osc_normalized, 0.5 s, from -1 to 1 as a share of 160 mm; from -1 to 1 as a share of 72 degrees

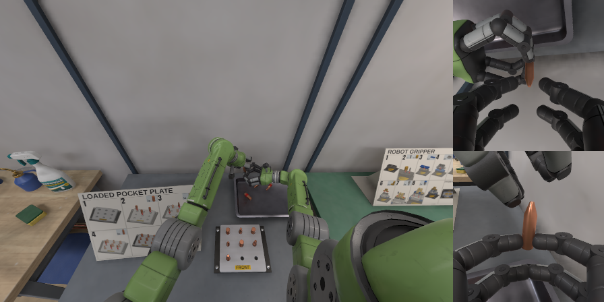R 608 -255 108, 56 78 -26, 82 -56 9, 7, tips 19 -12 130, 18 11 129, -18 6 129, -18 -6 129. L 610 -244 186, 33 -51 -80, 57 78 -26, 22, tips 18 19 147, 18 -19 146, -18 -19 147, -18 18 146. Base. Camera 113 -24 776, 70 -19 -68, -27 -96 0

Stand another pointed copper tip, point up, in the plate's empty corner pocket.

[0.000, 0.000, 0.000, 0.000, 0.000, 0.000, 1.00, 0.000, 0.000, 0.000, 0.000, 0.000, 0.000, 0.000, 0.000, 0.000, 0.000, 0.000, 0.000, 0.053, -0.075, -0.128, 0.008, 0.008, -0.003, 0.80, 0.000, -0.033, 0.000, 0.000, 0.028, -0.001, 0.000, 0.028, 0.000, 0.000, -0.022, 0.000, 0.000, 0.000, 0.000]
